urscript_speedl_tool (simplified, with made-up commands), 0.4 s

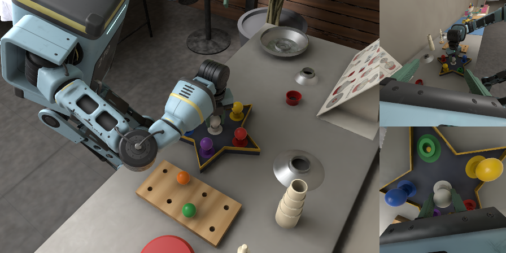R 27 776 678, 0 100 0, 97 0 23, 38. L 141 509 984, -11 35 -93, -92 32 23, 110. Base. Camera 838, -6 76 65, 100 8 0

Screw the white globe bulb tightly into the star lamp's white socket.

right: speedl(in_tool([0.000, 0.000, -0.002, 0.00, 0.00, -0.24]), a=5)
right: rq_move(144)
left: speedl(in_tool([0.000, 0.000, 0.000, 0.00, 0.00, 0.00]), a=5)
left: rq_move(0)
set_base([0.000, 0.000, 0.000])
